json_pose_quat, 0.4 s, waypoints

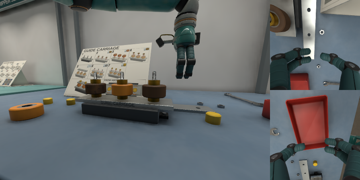R 424 -290 120, -6 0 -100, -100 -1 6, 46, tips 0 -32 130, 12 31 130, -12 31 131. L 526 -32 94, 0 0 -100, 100 -1 0, 22, tips 0 21 130, 12 -18 131, -12 -17 131. Base. Camera 182 26 102, 95 27 -14, 27 -96 0
{"right": {"position": [0.424, -0.290, 0.120], "rotation": [0.021, 0.711, -0.703, -0.020], "gripper": 0.046, "thumb": [0.000, -0.032, 0.130], "index": [0.012, 0.031, 0.130], "middle": [-0.012, 0.031, 0.131]}, "left": {"position": [0.526, -0.032, 0.094], "rotation": [0.000, -0.709, -0.705, 0.002], "gripper": 0.022, "thumb": [0.000, 0.021, 0.130], "index": [0.012, -0.018, 0.131], "middle": [-0.012, -0.017, 0.131]}, "base": [0.000, 0.000, 0.000]}

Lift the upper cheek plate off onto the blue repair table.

{"right": {"position": [0.424, -0.290, 0.119], "index": [0.012, 0.030, 0.130], "middle": [-0.012, 0.032, 0.130]}, "left": {"position": [0.500, -0.035, 0.022], "rotation": [-0.004, -0.705, -0.709, 0.003], "gripper": 0.057, "thumb": [0.000, 0.038, 0.137], "index": [0.012, -0.037, 0.138], "middle": [-0.012, -0.037, 0.138]}}
